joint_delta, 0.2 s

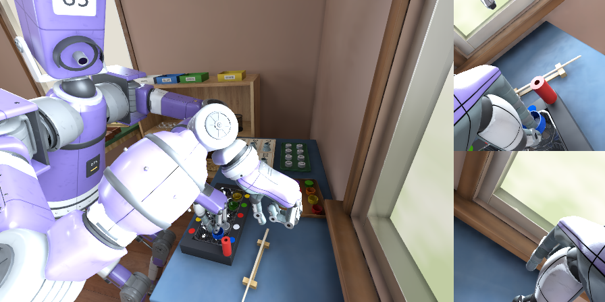R joints 100 34 -55 100 43 -91 50, 616 -124 182, 0 0 -100, 100 0 0, 22, tips 15 21 124, 16 73 126, 6 43 74, -10 40 66. L joints 107 14 -94 114 36 -93 97, 456 -70 66, 0 0 -100, -100 6 0, 0, tips 16 -39 124, 17 -53 126, 6 -44 68, -10 -41 60. Torso joints 337. Base. Camera 620 -419 492, -26 85 -46, 96 25 -8

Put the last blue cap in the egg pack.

R500500501500500500501501t500500500i500500500m500500499r500500500 L489503491493486511500500t501496499i501504499m500500500r500500500
